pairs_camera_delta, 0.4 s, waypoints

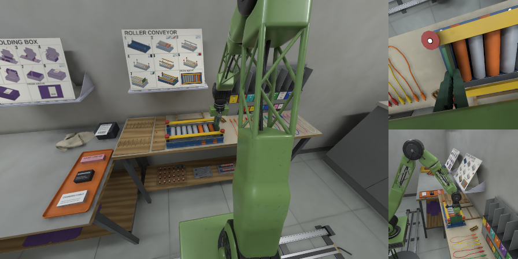R 150 -31 867, 0 75 66, -99 10 -10, 5. Base. Camera 627, 0 -75 -66

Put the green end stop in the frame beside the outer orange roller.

position x=+0 y=+1 z=+1 grip=-5 | base forward=+0 left=+0 turn_left=+0.0
